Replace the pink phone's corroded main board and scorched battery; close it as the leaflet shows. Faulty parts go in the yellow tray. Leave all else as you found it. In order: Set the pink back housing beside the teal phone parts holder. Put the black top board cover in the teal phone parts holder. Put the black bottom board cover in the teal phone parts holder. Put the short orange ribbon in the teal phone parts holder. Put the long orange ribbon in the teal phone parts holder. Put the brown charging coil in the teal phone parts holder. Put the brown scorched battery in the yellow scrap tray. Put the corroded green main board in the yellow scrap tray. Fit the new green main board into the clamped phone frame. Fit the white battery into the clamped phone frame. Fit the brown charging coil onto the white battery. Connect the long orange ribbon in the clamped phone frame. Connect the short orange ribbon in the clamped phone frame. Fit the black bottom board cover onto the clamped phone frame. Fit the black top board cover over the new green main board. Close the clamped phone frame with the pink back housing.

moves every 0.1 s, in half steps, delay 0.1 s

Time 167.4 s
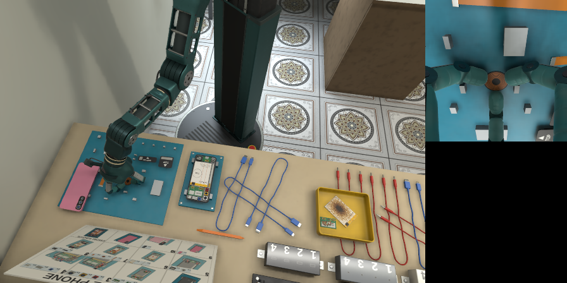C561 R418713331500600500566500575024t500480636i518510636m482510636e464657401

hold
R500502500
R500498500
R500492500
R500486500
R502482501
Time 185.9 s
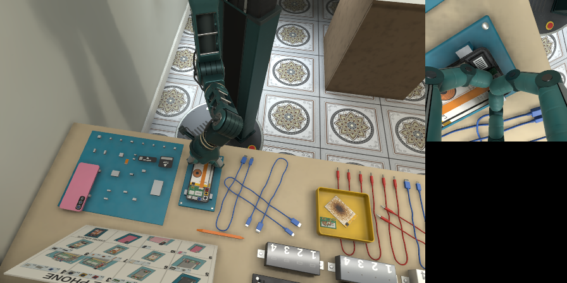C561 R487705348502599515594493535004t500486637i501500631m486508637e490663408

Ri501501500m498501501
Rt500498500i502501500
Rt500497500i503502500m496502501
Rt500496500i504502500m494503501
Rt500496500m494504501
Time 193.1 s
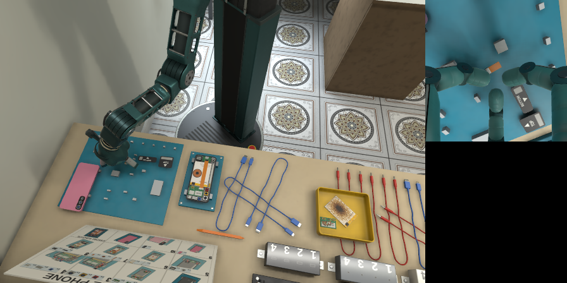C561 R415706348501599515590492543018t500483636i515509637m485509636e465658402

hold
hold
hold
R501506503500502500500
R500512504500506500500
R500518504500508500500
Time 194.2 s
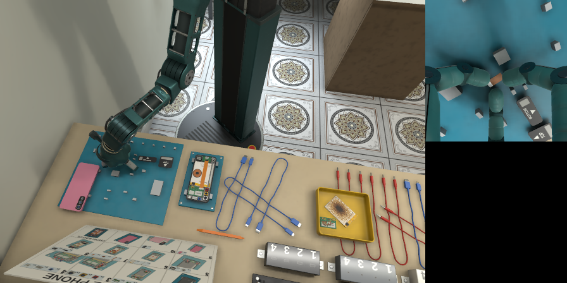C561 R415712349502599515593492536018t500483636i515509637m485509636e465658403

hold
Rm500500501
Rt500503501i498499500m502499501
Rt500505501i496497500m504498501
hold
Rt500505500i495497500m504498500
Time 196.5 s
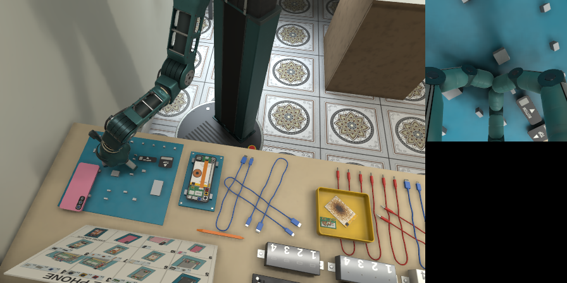C561 R415711349502599515593493537005t500487637i504502633m487508637e465658403

R500490500
R500496500
hold
hold
R505490498
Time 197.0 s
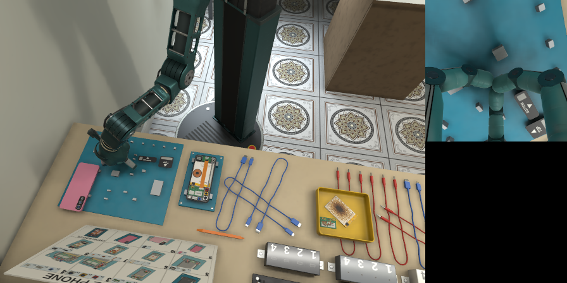C561 R415709349502599515593493537005t500487637i504502633m487508637e465658403

R512482495
R526476489
R543476482
R563478474503502499500
R579480469505502498500
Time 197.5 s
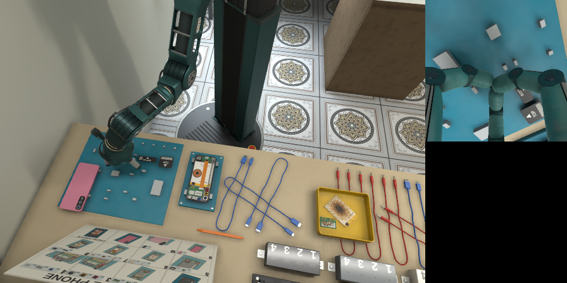C561 R421704346502599515593493536005t500487637i504502633m487508637e466658402

R589482463507502499500
R596486462508502497500
R600490459508504497500
R600494459508504497500
R600496459
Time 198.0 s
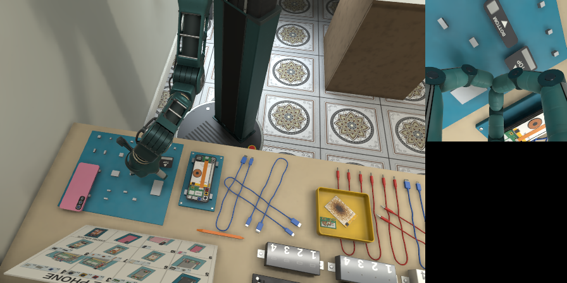C561 R445700337503598521594490533005t500487637i504502633m487508637e474656394

R599500461505502498500
R591502464505502498500
R577504468505502498500
R562506476504502497500
R549508480
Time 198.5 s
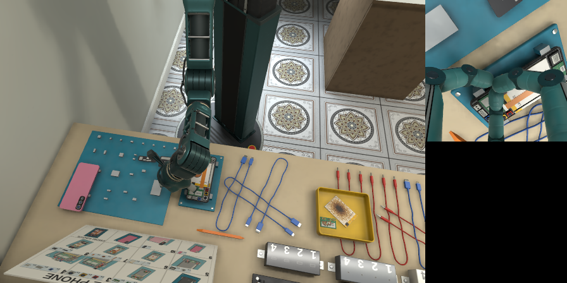C561 R468700327504596526594487531005t500487637i504502633m487508637e483650384

R534508486
R522508491500500500500
R511506497
R504506497
hold
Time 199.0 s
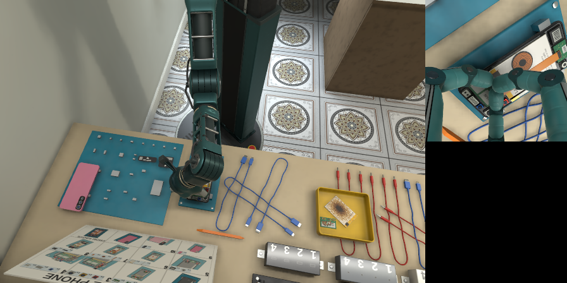C561 R475702324505596527594487531005t500487637i504502633m487508637e487647380

hold
R500498500
hold
R500500500
R500506500
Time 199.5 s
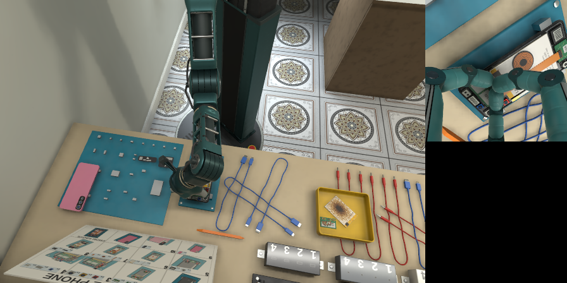C561 R475702324505596526594487531005t500487637i504502633m487508637e487647380

R500510500
R502512501
R502510501
R500506500
Rt500503498i500500499m504498497
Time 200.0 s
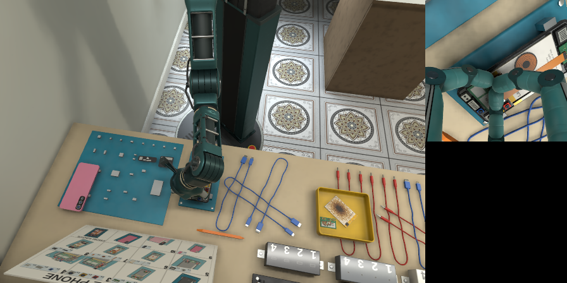C561 R475705324505596527594486531004t500488637i504502633m488507636e487647380

Rt500501500i501500500m501500500
Rt500499500m499501500
Rt500498500i502501500m498501500
R500502500t500497500i502501500m497502500
Rt500496500i503502500m496502500
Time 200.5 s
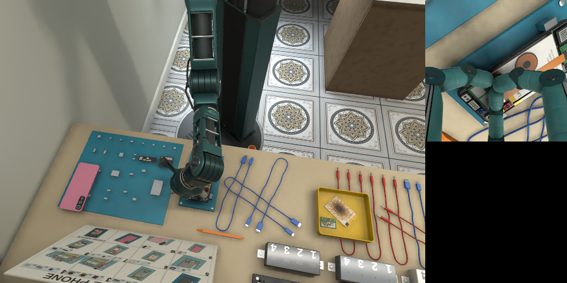C561 R475705324505596526594487531006t500487637i505503633m487508636e487647380

Rt500495501i504502501m495503501
Rt500495501m495503502
Rt500495501m495503502
hold
R500500500
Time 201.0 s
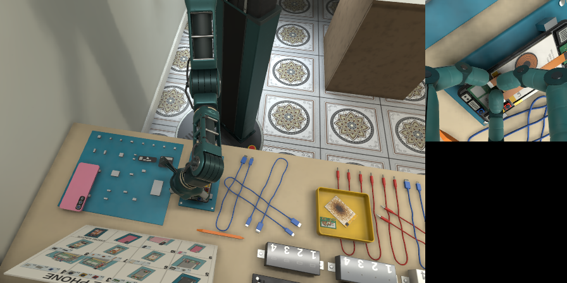C561 R475705324505596526594487531016t500481637i509505634m483510636e487647380

R500494500m496502502
R500490500498500499500
R500488500493500501500t500502500m498501501
R501490503486500502500t500503500i504503501m503498500
R501492503480500503500t500503499i505503501m505497499
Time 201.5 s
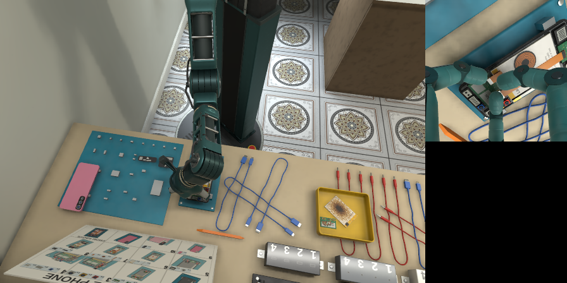C561 R475703324505597523594488531019t500480637i509505634m480512638e487648381

R500492500478500504500i505503502
R500492500478500504500
R500492500478500504500
R500494500483500502500
R500494500489500503500
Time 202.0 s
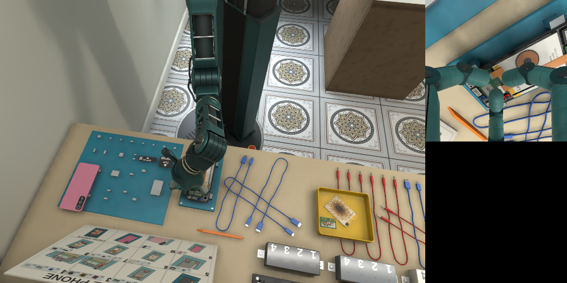C561 R475701323501600503594498533018t500482636i514508636m484509637e488655391

R501496498495500502500
R501496498
hold
hold
hold
R500504500500494500500t500505500i496498500m505497500
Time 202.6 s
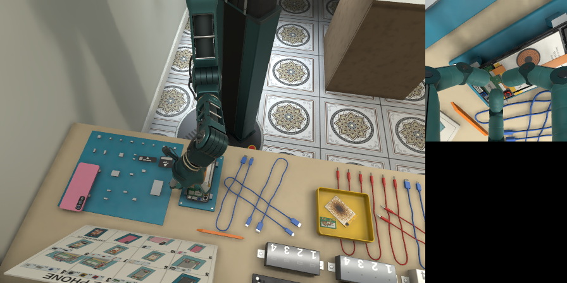C561 R475700323500600500594500533018t500482636i514508636m485509637e488656393

R500508500500488500500
R500512500t500505500i496498500
R500512500t500504500i496498500m504498500
R499512502t500501499i497498498m503498498
R499512502t500501500i498499500m502499500
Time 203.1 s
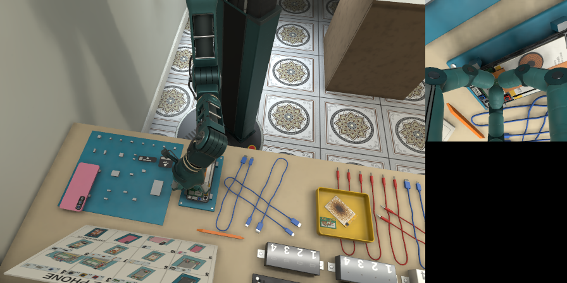C561 R475702323500600500593500538006t500489636i510506636m490506637e488657394

R500514500t500501500i499499499m502499499
R500514500t500503499i497498498m504498498
R500510500t500501500i499500500m501500500
R500504500500504500500i501500501m499501501
R500502500500508500500
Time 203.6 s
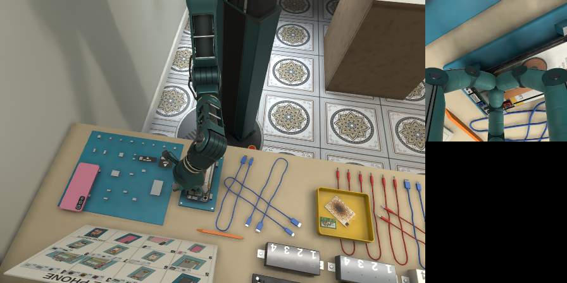C561 R475705323500600500593500537001t500491635i508504635m493504636e488657395

R500504500500510500500
R500508500t500499502i501501502
R500514500
R500518500
R500520500i502501502
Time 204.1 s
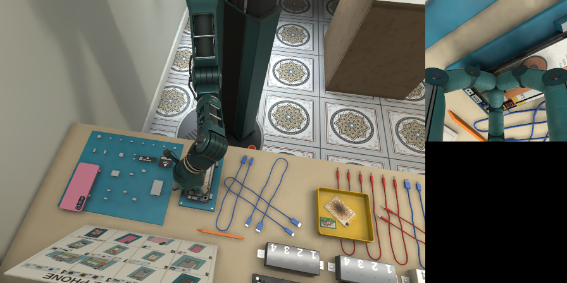C561 R475705323500600499595500533002t500491636i508504635m492505636e488657394

hold
R500516500i502501503
R500506500t500498503m499501502
R500492500i502501504
R500482500t500498503
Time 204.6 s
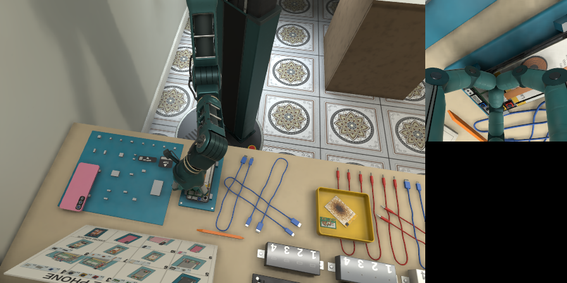C561 R475705323500600500595500533002t500491636i508505636m492505636e488657394

R500474500
R501474503t500501499i500500499
R499482502i499499498m500500499
R500490500t500501498
hold
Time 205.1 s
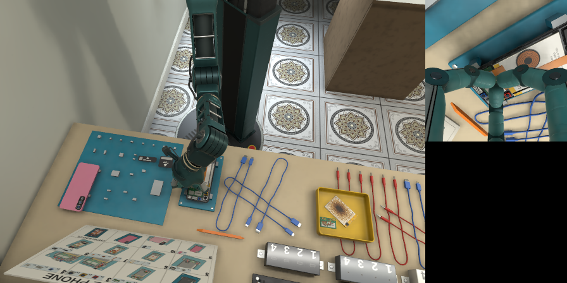C561 R475700323500600500595500533004t500490637i509505637m491505637e488656394

hold
hold
R500490500
R496478503
R484470510
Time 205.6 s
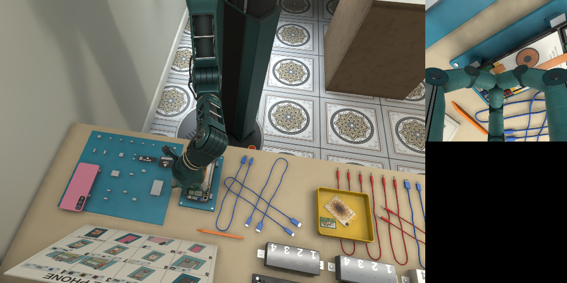C561 R475699323500600500594500533003t500490636i509505637m491505636e488656393

R468468519t500497500i502501500m498501500
R448476532t500491500i507504500m493504500
R432490541500498500500t500486501i512507500m488507501
R419504548500496500500t500486500i513507500m487507500
R412512553t500491500m491505500
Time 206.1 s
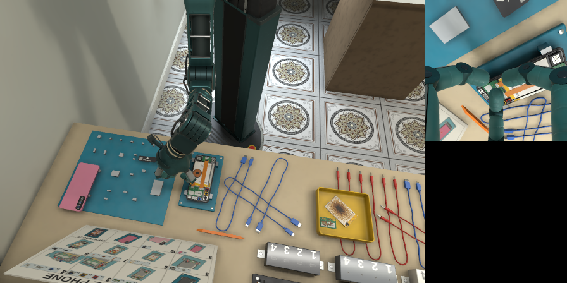C561 R463693331500600500594500534023t500479637i516509637m483510637e484658397

R412520553502496501500
R413526552
R422528547500498500500
R433528542500498500500
R448528532
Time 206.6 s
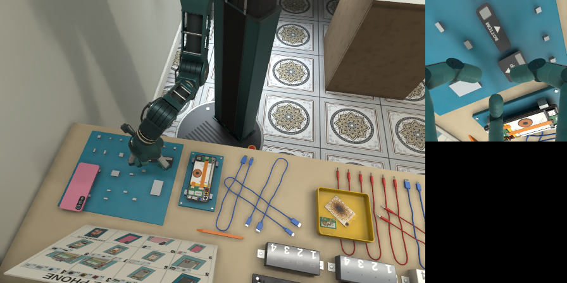C561 R442699344501600500593499536037t500473637i523513637m477513636e477663409

R461526523
R474522516
R484516510
R493512505
hold
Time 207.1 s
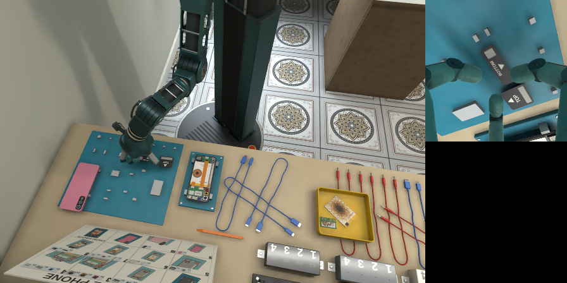C561 R434704349501600500593499537037t500473637i523513637m477513636e475664413

R500504500
hold
hold
hold
R500510500499498502500
R499522502
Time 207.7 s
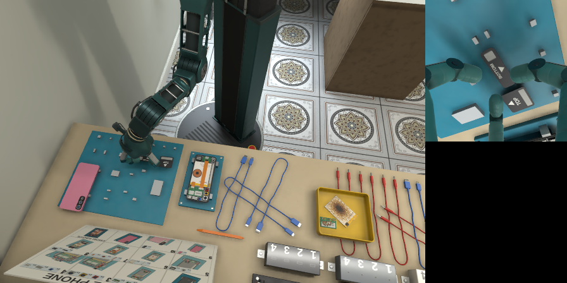C561 R433705349500600500593500537037t500473637i523513637m477513636e475664414

R499526502
R498522499
R500516500
R500510500
hold
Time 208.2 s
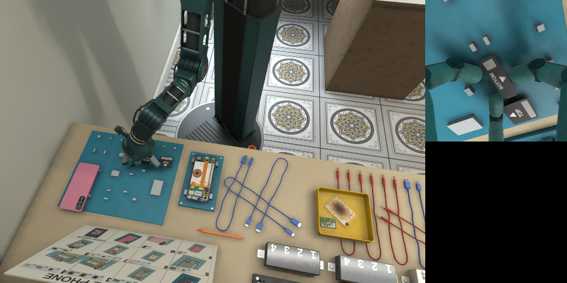C561 R433711349500600500593500537037t500473637i523513637m477513636e476665415

hold
hold
Rt500506500i495497500m504498500
hold
Rt500505500m504498500
Rt500503500i495497500m504498500
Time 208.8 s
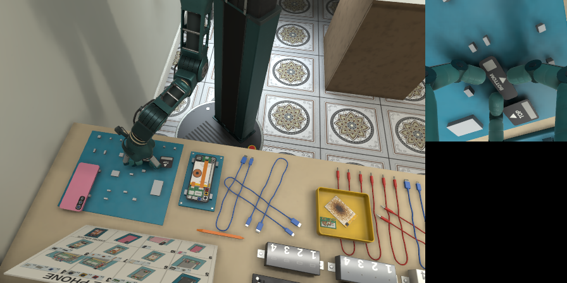C561 R433711349500600500593500537029t500478637i519511637m480512636e476665415

Rt500503500m504498500
Rt500503500i500500499m504498500
Rt500500499i497498498m502499499
Rt500499498i496498497m502499498
Rt500501499i494497498m503498498
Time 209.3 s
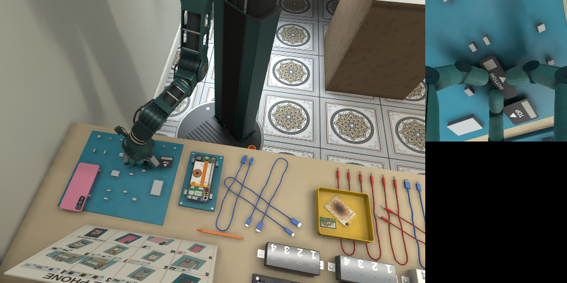C561 R433711349500600500593500537023t500481636i518510637m483510636e476665415

hold
R500500500
R500496500
R500492500
R500488500t500501499
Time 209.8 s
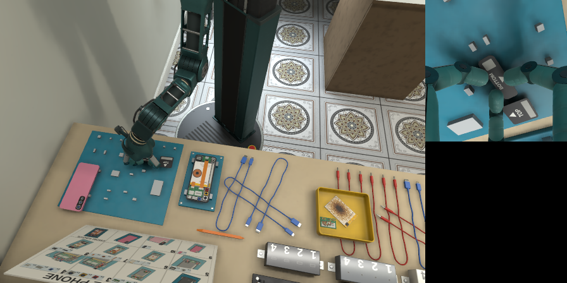C561 R433710349500600500593500537021t500481636i516509637m484509636e476665415

R500484500
R500482500
R500484500
hold
hold
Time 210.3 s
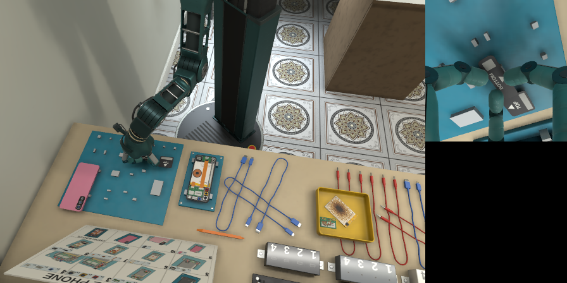C561 R433707349500600500593500537021t500481636i516509637m484509636e476664415

hold
R504490500
R512482499
R526476498
R544476498
R564478497
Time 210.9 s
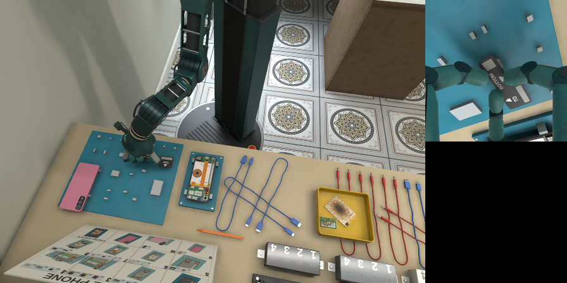C561 R436704349500600500593500537021t500481636i516509637m484509636e477664414

R581480497501502498500
R592486496
R599492495
R604496495
R602498494500502500500
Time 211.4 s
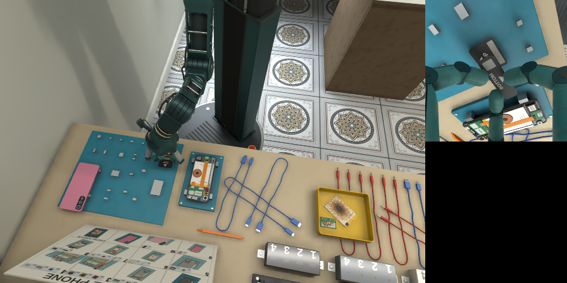C561 R457699348500600500593500536021t500481636i516509637m484509636e482665415

R592504496
R581508497501502498500
R564508497
R551510497
R535510498
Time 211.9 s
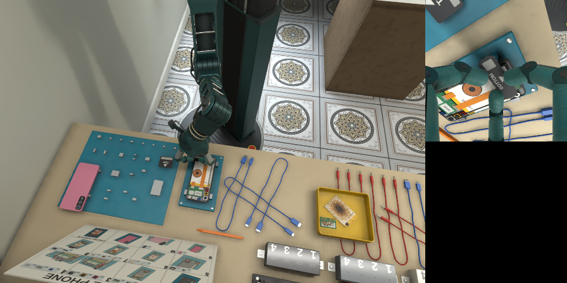C561 R479700346499600500594501535021t500481636i516509637m484509636e488665414

R523510499
R512508499
R504506500
hold
hold
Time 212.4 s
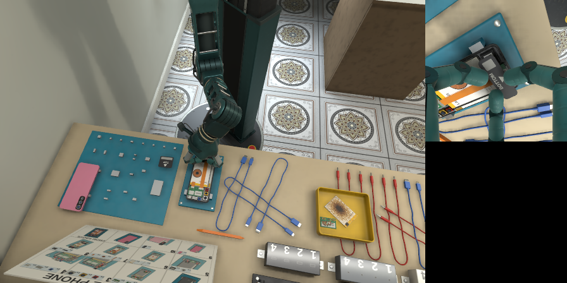C561 R485702346500600500594500535021t500481636i516509637m484509636e490665414

hold
R500506500
R500512500
R500512500
R500508500
hold
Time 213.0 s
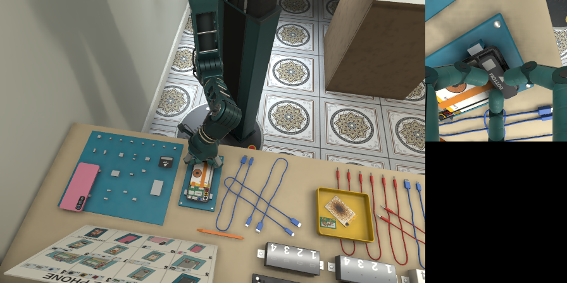C561 R485704346500600500594500535021t500481636i516509637m484509636e489665414

R500504500
Rt500499500i498499499m500500499
R500502500t500496500i503502499m496502500
Rt500493501i506504500m493504501
Rt500493501i507504500m492504501
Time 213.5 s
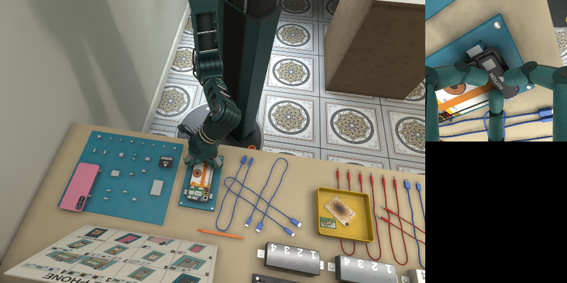C561 R485705346500600500594500535022t500480636i516510636m484509635e489665414

Ri507504501m495503501
Ri503502500m498501500
Ri501500500
R500498500
R500490504
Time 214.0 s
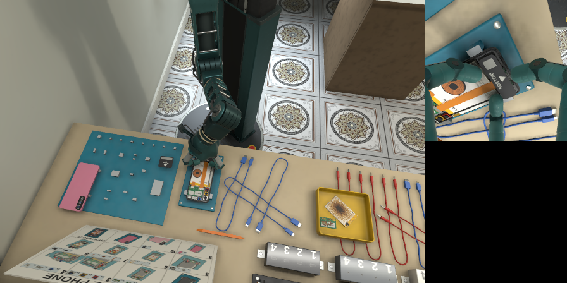C561 R485705346500600500594500535038t500473637i524514636m477513636e489665414

R501482507500502500500
R503478515500504500500
R503480520500504500500t500501500
R502486519t500503499i497498499m503498499
R502492510t500501500i499499500m501499500
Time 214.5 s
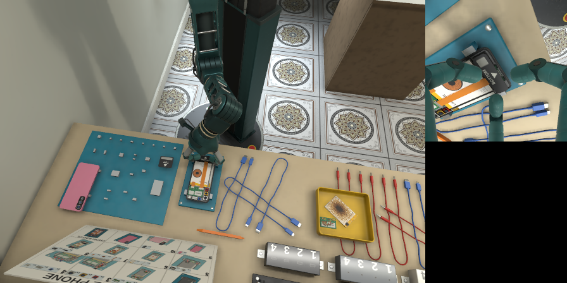C561 R486701349500600500594500533037t500473637i524514636m477513636e489665416

Rt500502499i498499499m503499499
R500500500t500499500i500500501m499500500
hold
Rt500499501
R500500500500502500500
R500506500
R500514500500502500500
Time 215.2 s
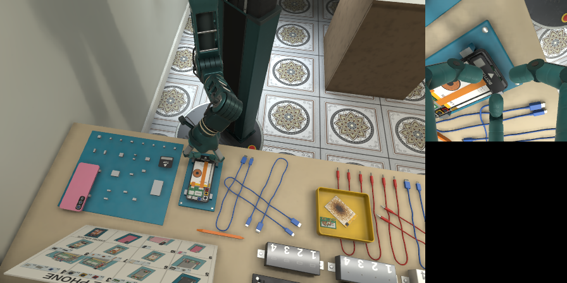C561 R486700350500600500595500533035t500474637i522513637m478513636e489665416

R500518500
R500518500
R500516500
R500514500
R498510499
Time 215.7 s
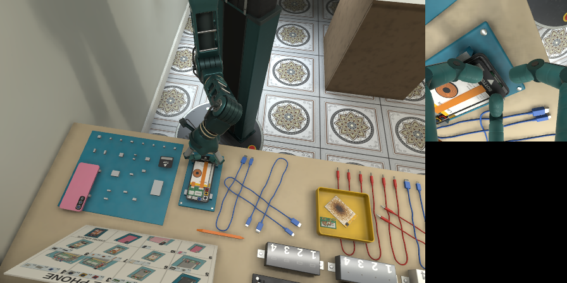C561 R486704350500600500595500532035t500474637i522513637m478513636e489665417

hold
Rm500500501
R500504500500498500500
R500510500
R500516500
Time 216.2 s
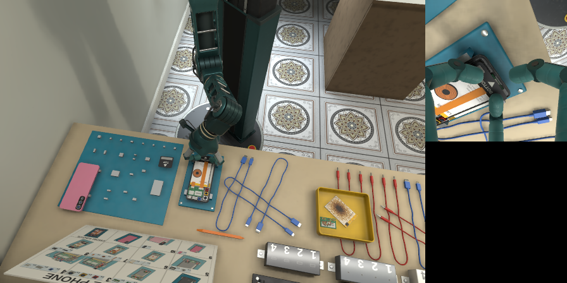C561 R485705350500600499595500533034t500475636i522513637m478513636e489665417

R499520502
R499522502t500499502
R500520500m499500503
R502518501
R502506501t500498504m499501504
R502494501
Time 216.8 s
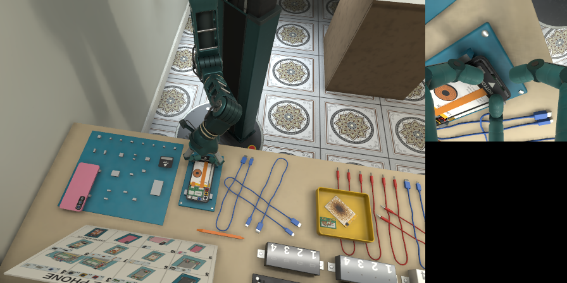C561 R485705350500600498595501532034t500475635i522513637m478513634e489666418

R500484500m498501504
R500476500
R499476502t500500499m500500499
R499482502
R500490500
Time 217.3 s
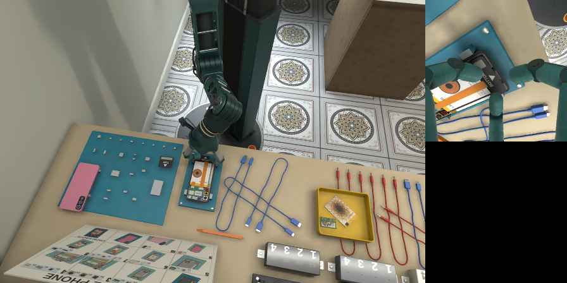C561 R486701350500600499595500533036t500473638i522513637m477513639e489665417

Rt500501499m500500499
hold
hold
R500490500
R496478500
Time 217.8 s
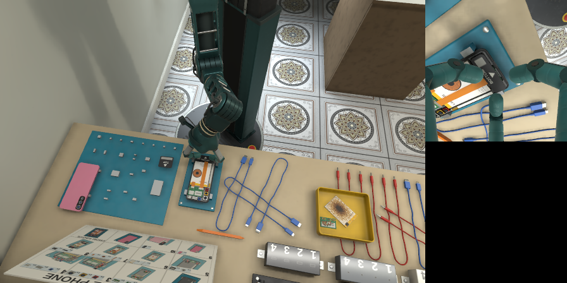C561 R486700350500600500595500533035t500474637i522513637m478513637e489665416

R483468498
R468466497t500497500i503501500m498501500
R443476493500498500500t500492502i507504502m493504502
R422492489500496500500t500491503i508504503m493504503
R409510489502494501500t500494503
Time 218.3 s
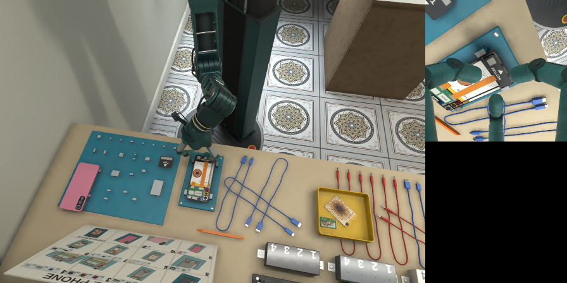C561 R479693349500600499594500533040t500471637i524514637m476514637e488665414

R405522487
R413530489500496500500
R426532491
R443532493499498502500
R458528494499498502500
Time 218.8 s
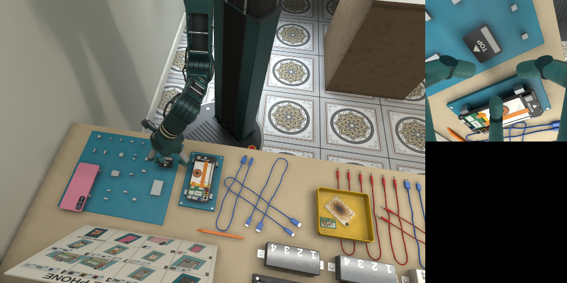C561 R457699347501600501593499537052t500465640i530517640m471517640e482665414

R472524497
R485518499
R494514499
R498508499
hold
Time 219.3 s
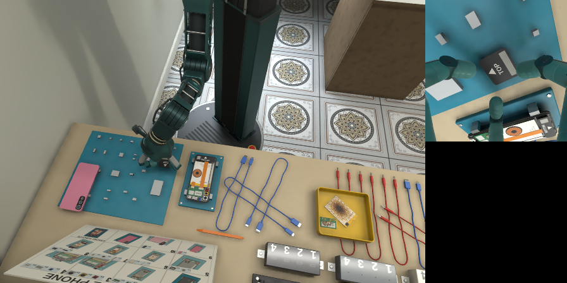C561 R450704346501600500593499538052t500465640i530517640m470517640e480665414

hold
hold
R500512500
R499522502
R501526503
R502522501
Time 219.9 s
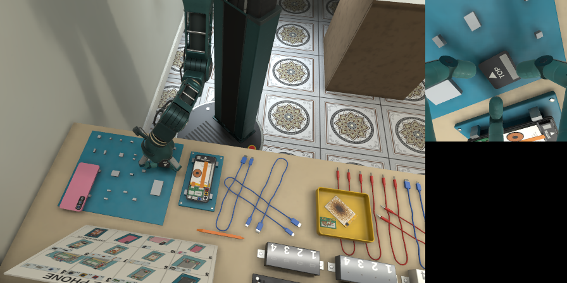C561 R450707346500600501593500538052t500465640i530517640m470517640e480665415

R500516500
R500510500t500502498i498499497m502499497
R500506500t500506497i496498497m504498497
R500504500t500505497i496498497
Rt500500501i499499500m501500500
